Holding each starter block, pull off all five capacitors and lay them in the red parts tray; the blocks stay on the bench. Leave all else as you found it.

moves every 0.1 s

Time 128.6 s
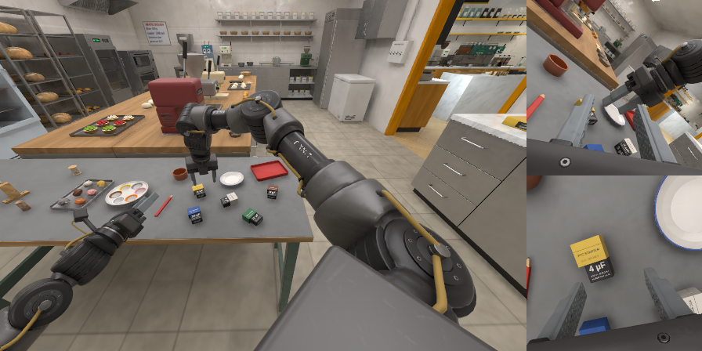C536 R437619402487598517593506537067e499539362 L409600359519497598580443483046e381608230

R481505510505494498500 L489508511498481473500
R485504508504496499500 L489508510497483475500
R487503507504497499500 L491507509498486479500
R488503507503497499500 L494505507499489485500
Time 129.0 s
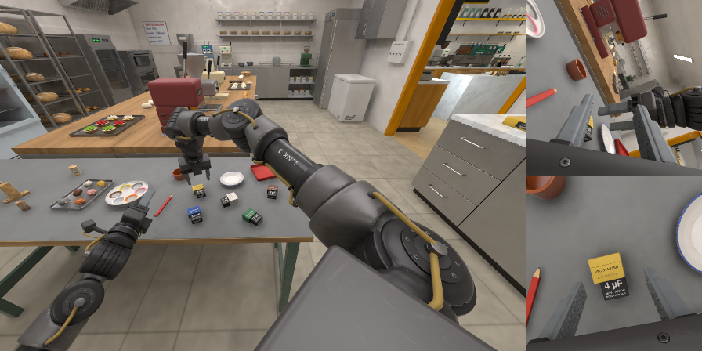C536 R429621406488597522590501543067e488542357 L404604364494499600556417502046e393617233

L497503503499494492500
R497500501501499500500
R500499500
hold
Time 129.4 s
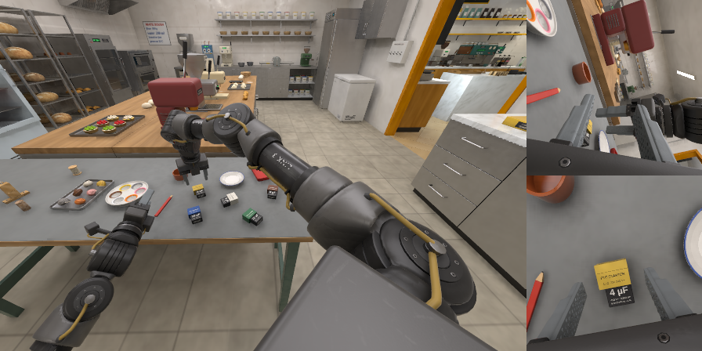C536 R427622407488597523589500546067e485544355 L403605364488500599549413506046e395619235

hold
hold
R498508501
R496517502500501500500
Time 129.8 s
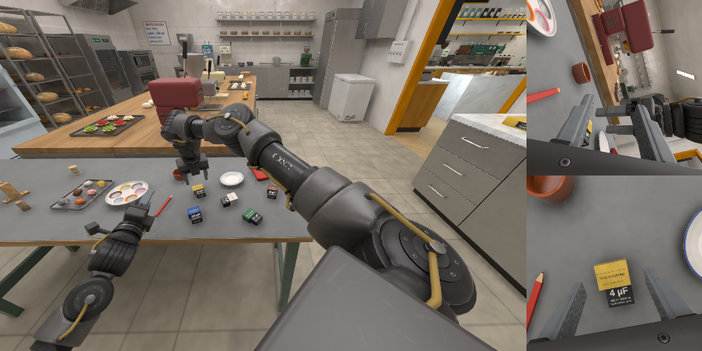C536 R427623407488597523589500545067e485545355 L403605364488500599550413506046e395619235

R496524501
R497525500
R499522500
R500515500
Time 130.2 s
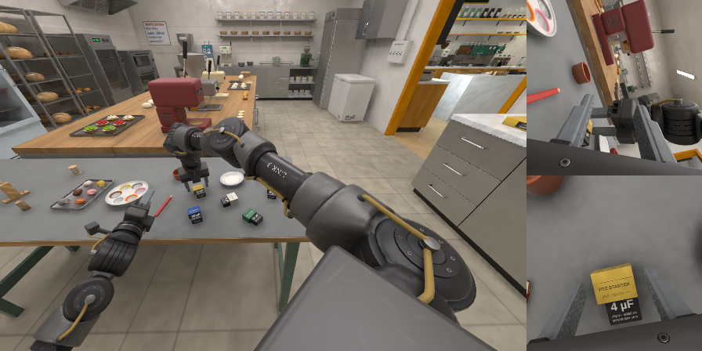C536 R426632407489597523589500545067e482552354 L403605364488500599550413506046e395619235

R500508500
hold
L500500500
R500499500500500500460
R501499500500500500460
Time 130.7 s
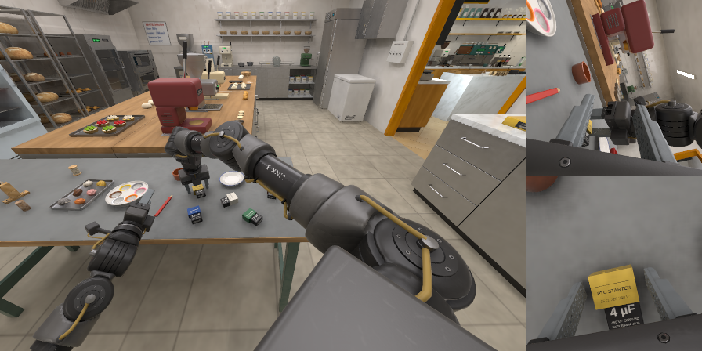C536 R426635408488597523589500545067e482553354 L403605364488500599550413506046e395619235

R500500500500500500460
R500500500500500500460
R500500499500500500460
R500500499500500500490
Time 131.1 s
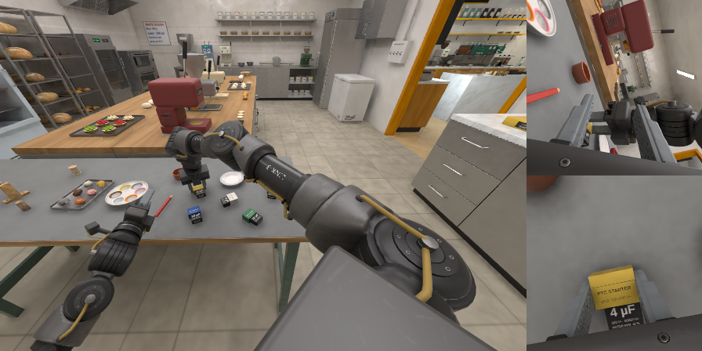C536 R426635408488597523589500545044e482553354 L403605364488500599550413506046e395619235

R500500500500500500490
R500500500500500500490
hold
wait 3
R500488500
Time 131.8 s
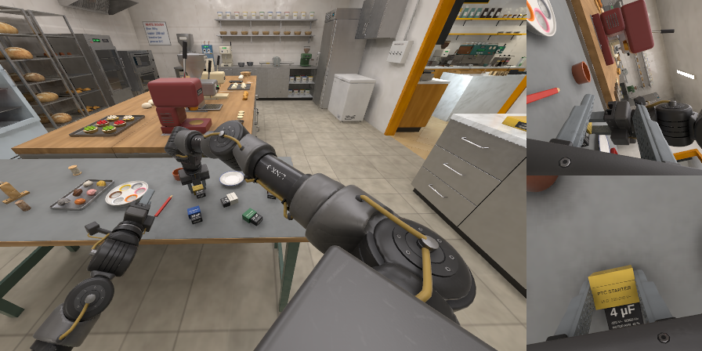C536 R426635408488597523589500545044e482553354 L403605364489500599550413506046e395619235

R499474499500501501500
R492459494498505507500
R483451486496509514500
R471455477494512518500
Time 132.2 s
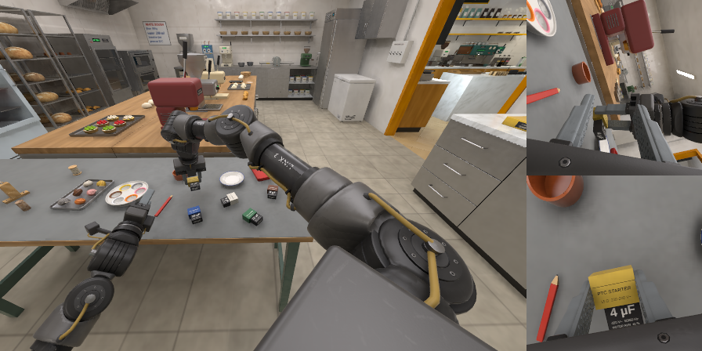C536 R422619405480595522592510538044e488543357 L403605364489500599550413506046e395619235

R460465468493513519500
R454474460494513520500
R458480456494512519500
R471486454495510517500e515501509
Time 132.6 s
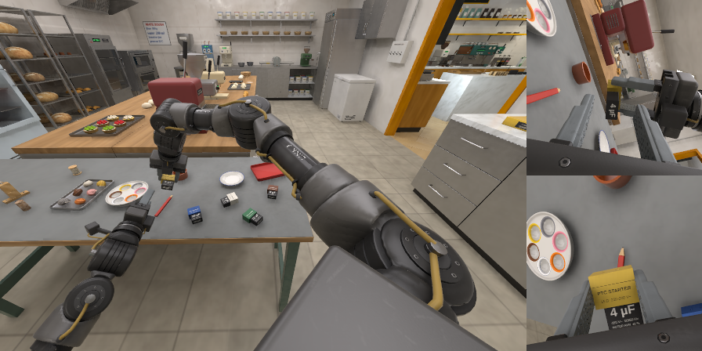C536 R405607389458589520590539518044e493540360 L403605364489500599550413506046e396619235

R486491456496508513500
R496495464
R501499476499501502500
R501500487
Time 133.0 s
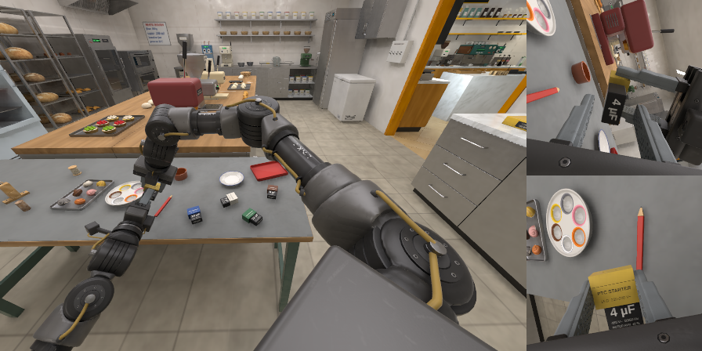C536 R401605374449583521586550510044e497540362 L403605364489500599550413506046e395619235

R501501496
hold
hold
L500500500500500500460
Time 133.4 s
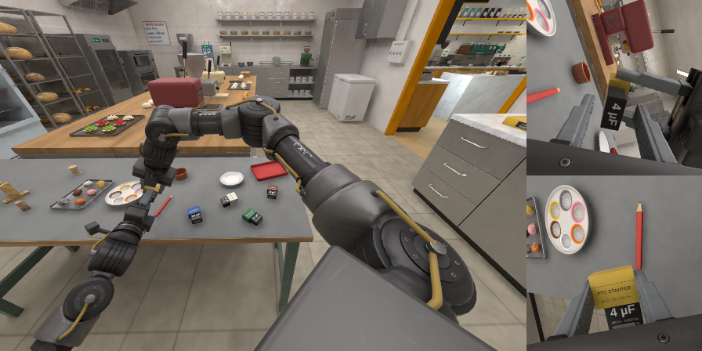C536 R401605373449584520586550510044e497540362 L403605364489500599550413506046e395619235

L500500500500500500460
L500499500500500500460
L500499500500500500470
hold
